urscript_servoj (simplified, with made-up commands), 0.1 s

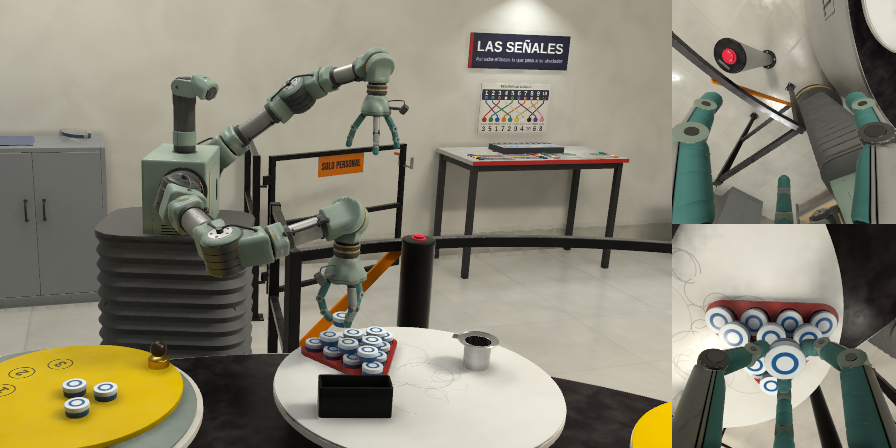R joints 73 67 -59 91 -145 133 42, 467 -479 194, -1 0 -100, -33 94 0, 40, tips 0 -27 146, 25 14 146, -24 14 146. L joints 131 5 -117 39 -101 139 -112, 560 102 500, 0 0 -100, 0 -100 0, 142, tips 0 82 147, 71 -41 147, -71 -41 147. Torso joints 335. Base. Camera 394 -2067 837, 3 97 -26, 100 -2 4
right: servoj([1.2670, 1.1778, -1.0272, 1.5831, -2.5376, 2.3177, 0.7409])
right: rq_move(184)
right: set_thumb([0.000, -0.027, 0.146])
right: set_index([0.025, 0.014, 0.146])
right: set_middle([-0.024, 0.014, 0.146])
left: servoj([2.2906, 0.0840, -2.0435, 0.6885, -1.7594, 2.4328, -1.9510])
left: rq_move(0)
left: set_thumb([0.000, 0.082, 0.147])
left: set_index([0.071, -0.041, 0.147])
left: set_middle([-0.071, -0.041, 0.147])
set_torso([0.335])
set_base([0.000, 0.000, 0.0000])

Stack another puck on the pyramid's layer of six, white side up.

right: servoj([1.3565, 1.0581, -1.1244, 1.4691, -2.5361, 2.2820, 0.7762])
right: rq_move(210)
right: set_thumb([0.000, -0.017, 0.143])
right: set_index([0.011, 0.007, 0.140])
right: set_middle([-0.011, 0.006, 0.141])
left: servoj([2.2909, 0.0863, -2.0402, 0.6946, -1.7585, 2.4294, -1.9443])
set_base([0.000, 0.000, -0.0003])
